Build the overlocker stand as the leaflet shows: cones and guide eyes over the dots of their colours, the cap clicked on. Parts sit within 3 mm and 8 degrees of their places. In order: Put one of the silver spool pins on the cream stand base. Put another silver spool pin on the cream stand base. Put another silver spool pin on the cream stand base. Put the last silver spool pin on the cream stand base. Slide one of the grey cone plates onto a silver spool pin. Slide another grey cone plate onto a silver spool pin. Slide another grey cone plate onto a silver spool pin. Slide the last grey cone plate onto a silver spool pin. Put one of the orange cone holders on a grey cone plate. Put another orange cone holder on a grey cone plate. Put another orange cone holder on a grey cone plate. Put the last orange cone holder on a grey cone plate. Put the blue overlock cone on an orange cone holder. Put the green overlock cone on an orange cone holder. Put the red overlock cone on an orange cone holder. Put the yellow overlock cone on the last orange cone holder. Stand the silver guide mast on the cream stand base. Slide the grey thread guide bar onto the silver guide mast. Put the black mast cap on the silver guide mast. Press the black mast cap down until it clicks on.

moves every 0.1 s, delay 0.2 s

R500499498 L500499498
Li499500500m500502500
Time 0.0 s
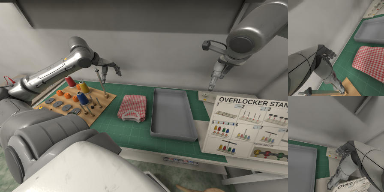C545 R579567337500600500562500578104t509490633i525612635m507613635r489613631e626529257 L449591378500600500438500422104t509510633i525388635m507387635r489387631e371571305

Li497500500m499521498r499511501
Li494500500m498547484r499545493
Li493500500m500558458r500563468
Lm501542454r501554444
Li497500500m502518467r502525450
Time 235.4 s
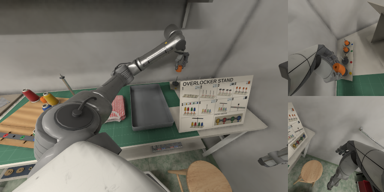C545 R579560259500600500599500490104t509490633i525612635m507613635r489613631e617480216 L567586405500600499414499450029t514474634i525429635m507430635r489454560e476576362

L540522519t497485496
L536524518501501499500t497485496
L526525513t497485496
L515523507t497485497
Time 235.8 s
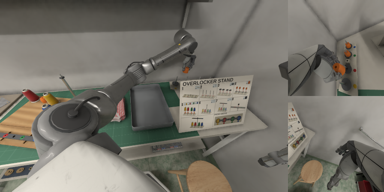C545 R579560259500600500599500490104t509490633i525612635m507613635r489613631e617480216 L584595414499600499413498451028t515474634i526429635m507430635r489454560e494572358

L505517503t497485497
L501509500t497485496
L499503499501500500500t497490497i499507498m500502499
Lt497490497
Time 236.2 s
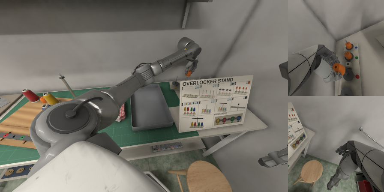C545 R579560259500600500599500490104t509490633i525612635m507613635r489613631e617480216 L590603417499600499413499451028t515474634i526429635m507430635r489454560e499573355

Lt497490498
Lt497489498
Lt497489498
L499499499501500499500t497489498
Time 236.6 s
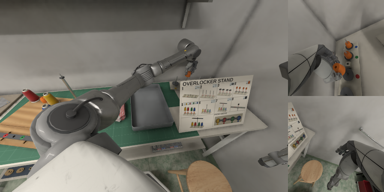C545 R579560259500600500599500490104t509490633i525612635m507613635r489613631e617480216 L590604417499600500413499452029t514475634i526429635m507430635r489454560e499573355

L500500499t497489498
L500502500501500499500t497489498
L500503499t497489498
L499505499t497489497
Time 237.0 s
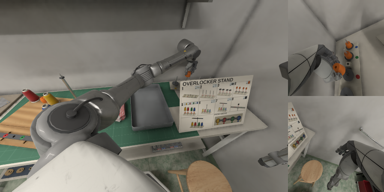C545 R579560259500600500599500490104t509490633i525612635m507613635r489613631e617480216 L591604417500600501413500451029t514475634i526429635m507430635r489454560e499574355

L499505499t497489497
L499505499t497489497
L499505498t497489498
L499503498t497489498
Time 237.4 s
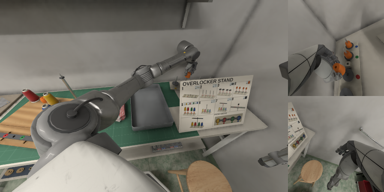C545 R579560259500600500599500490104t509490633i525612635m507613635r489613631e617480216 L591607417501600501413501452029t514474634i526429635m507430635r489454560e498575355

Lt497489498
Lt497489498
Lt497489498
L499499499t498489498
Lt498489497
